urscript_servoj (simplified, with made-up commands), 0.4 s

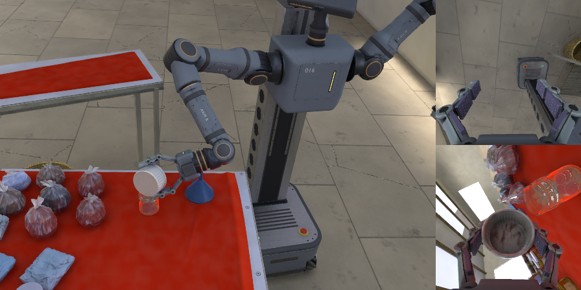R joints -28 112 111 37 -97 64, 421 -626 144, 5 -95 -30, 42 30 -86, 83. L joints 4 146 110 145 -77 11, 402 337 276, 0 0 -100, 0 -100 0, 106. Torso joints 563. Camera 1282 -685 928, -77 23 -60, 23 97 8
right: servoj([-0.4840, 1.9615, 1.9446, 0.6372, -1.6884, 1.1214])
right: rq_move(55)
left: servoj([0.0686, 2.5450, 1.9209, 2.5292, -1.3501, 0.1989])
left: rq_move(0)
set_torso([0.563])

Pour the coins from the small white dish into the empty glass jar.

right: servoj([-0.4828, 2.0586, 1.9523, 0.7049, -1.5132, 0.5952])
right: rq_move(78)
left: servoj([0.0697, 2.5440, 1.9216, 2.5283, -1.3504, 0.1996])
